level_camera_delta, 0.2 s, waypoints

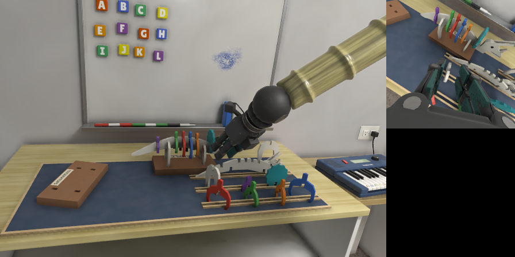R 116 316 750, -33 76 56, 86 -1 51, 32. Base. Camera 485, 3 33 94, 100 -8 0

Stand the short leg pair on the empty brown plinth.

R500511506499499500500 B500500500
